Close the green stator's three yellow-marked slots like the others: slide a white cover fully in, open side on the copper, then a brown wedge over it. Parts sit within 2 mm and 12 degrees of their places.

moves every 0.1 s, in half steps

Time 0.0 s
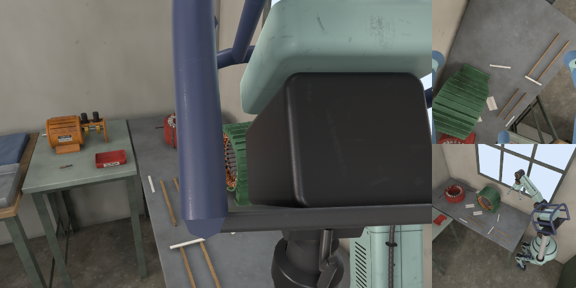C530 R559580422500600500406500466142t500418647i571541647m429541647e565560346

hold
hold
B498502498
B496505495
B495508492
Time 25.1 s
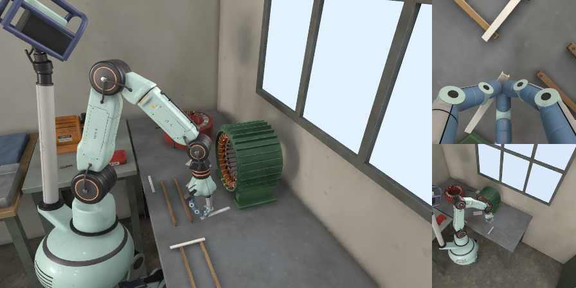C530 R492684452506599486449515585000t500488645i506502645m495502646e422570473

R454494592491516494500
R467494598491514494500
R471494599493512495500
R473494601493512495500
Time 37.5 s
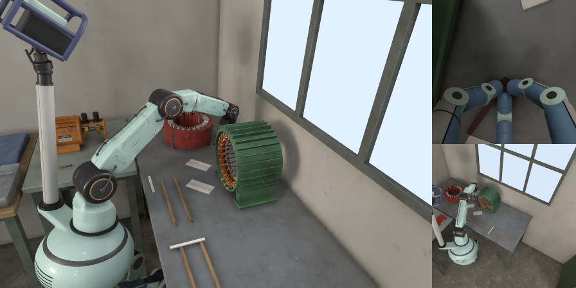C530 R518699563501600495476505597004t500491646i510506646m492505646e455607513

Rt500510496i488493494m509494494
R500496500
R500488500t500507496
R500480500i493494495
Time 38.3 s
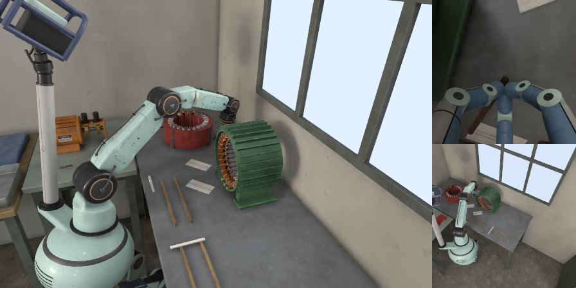C530 R518690563501600495477505597000t500492646i506505645m494505645e454605512

R500476500
R500488500
hold
hold
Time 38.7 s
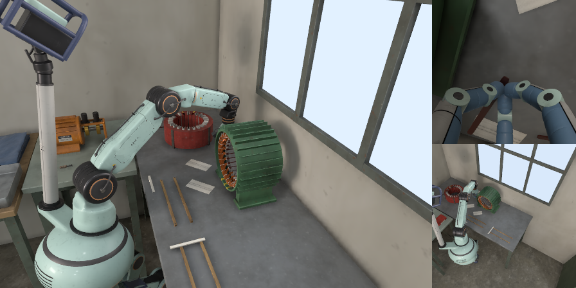C530 R518688563501600495477505597000t500492646i506505645m494505645e453604511

R479498494
R453496488498498500500
R426492481496498497500
R404492478494498497500
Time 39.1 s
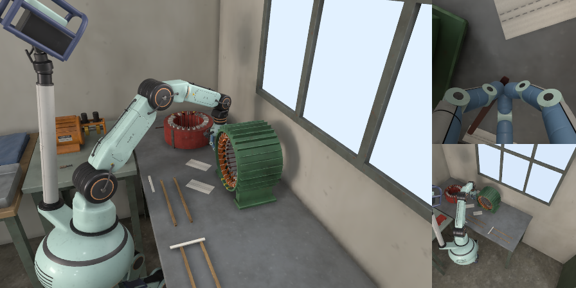C530 R506687560502600494476507597000t500492646i506505645m494505645e447596509

R393492474492498497500
R391492473492498499500
R393492474492498499500
R393492474492498499500
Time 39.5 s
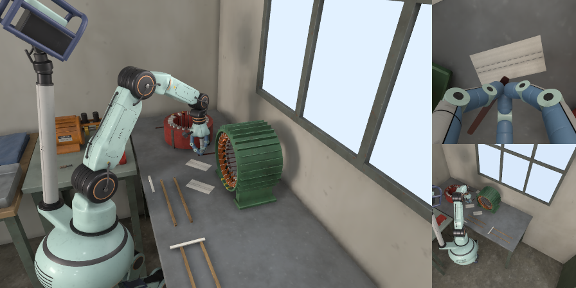C530 R483686554505599488474512596000t500492646i506505645m494505645e433584502

R394492468492496499500
R400490459492496499500
R417490439490498498500
R441490419490498498500
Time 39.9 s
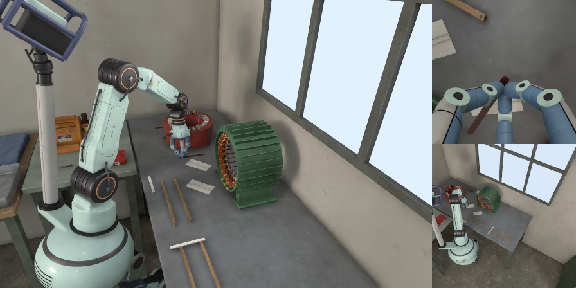C530 R463683543508598483472519594000t500492646i506505645m494505645e421575493

R480490405490496500500
R512490396490496500500
R534492394490498498500
R544492398490498498500
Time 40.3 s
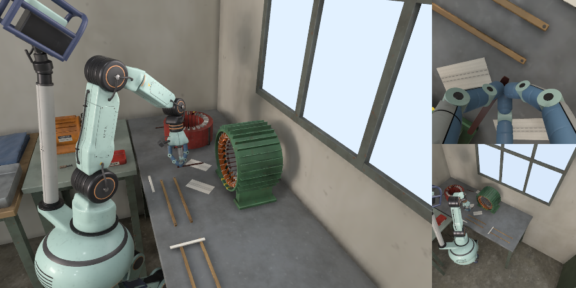C530 R466682521509597477470525592000t500492646i506505645m494505645e415570482

R548492399492498499500
R550492399492498499500
R550492399490498496500
R552494407490498496500
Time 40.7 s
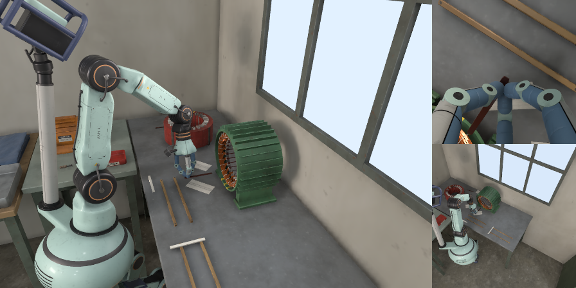C530 R476680499511596473469529590000t500492646i506505645m494505645e412568476

R560496433492498497500
R567498465
R555500489
R534502502
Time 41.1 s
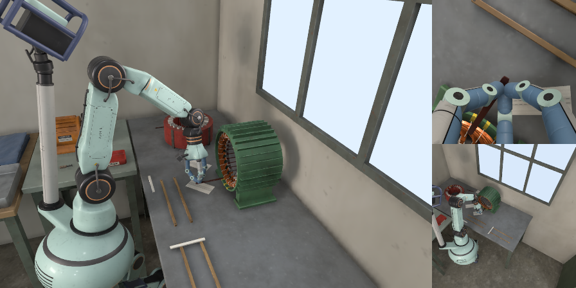C530 R487680492511595470468532589000t500492646i506505645m494505645e416569478

R515502505
hold
hold
hold
R512500502
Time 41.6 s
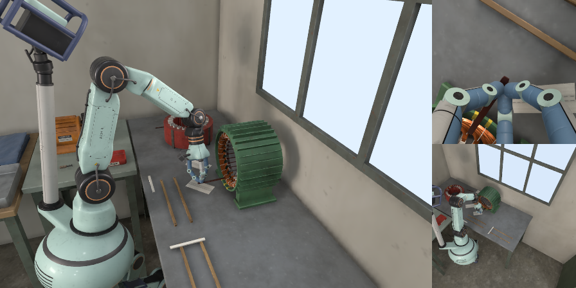C530 R488680493512595470469532589000t500492646i506505645m494505645e418570479

R523500506498500500500
R533502510
R534502512500498500500
R531502509500498500500
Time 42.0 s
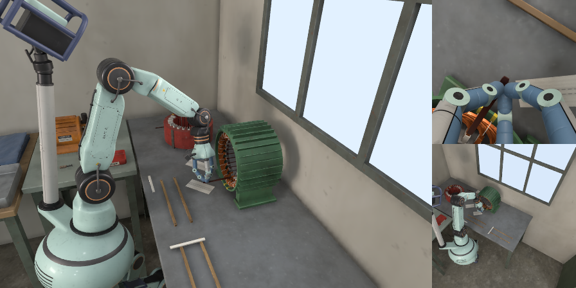C530 R495680495512595470468533589000t500492646i506505645m494505645e423572482

R527502509
R521504508
R517504505
R517502505
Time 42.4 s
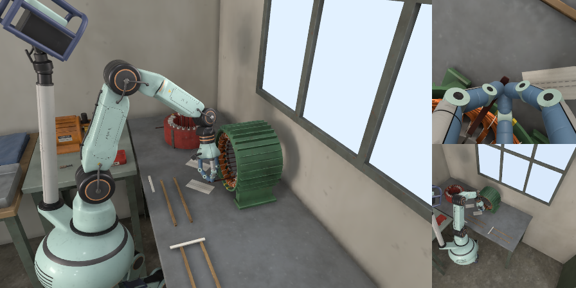C530 R500681496512594469468533589000t500492646i506505645m494505645e427573484

R521500508
R523502508501498496500
R523502508501498494500
R519502507503498494500
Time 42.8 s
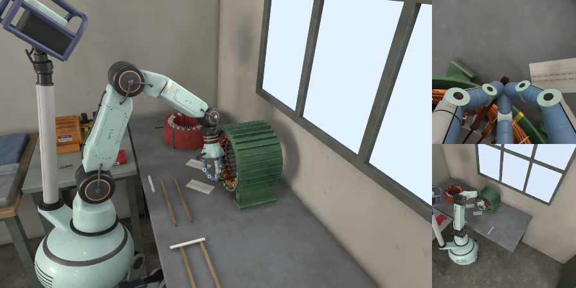C530 R504681498514594470468533589000t500492646i506505645m494505645e429575485

R515502505503498494500
hold
R502500500
hold
hold
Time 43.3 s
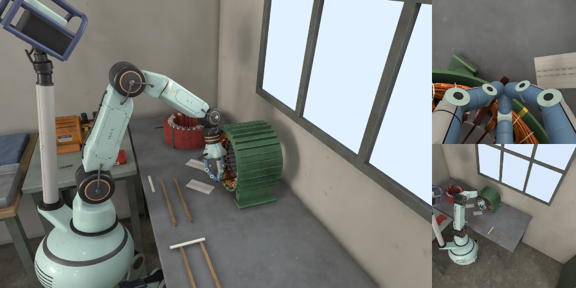C530 R507682498517594471468533589000t500491646i506505645m494505645e430575485

Rt500506497i495496496m505496496
Rt500501499i500499499m500499499
Rt500494500i506502501m494502501
Rt500492501i508503502m492504502
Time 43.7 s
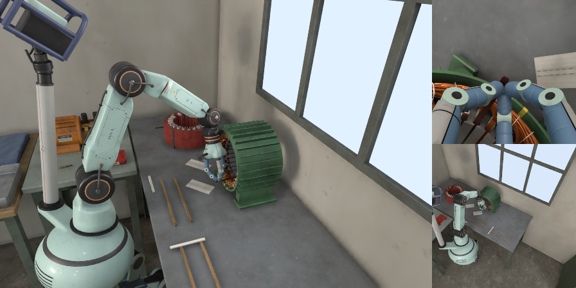C530 R506682498517594471468533589005t500489646i509505645m491505645e430575485

Rt500492501
hold
Rm498501500
Ri501501500
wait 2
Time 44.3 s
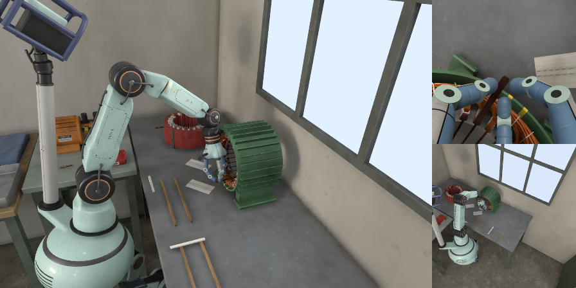C530 R506682498517594471468533589018t500483647i514508646m486509646e430575485

R496494501499492504500t500505500i496498500m504497500
R490488498499482506500
R481490493501472506500t500505500
R474496487501468506500t500505500i496497500m504498500
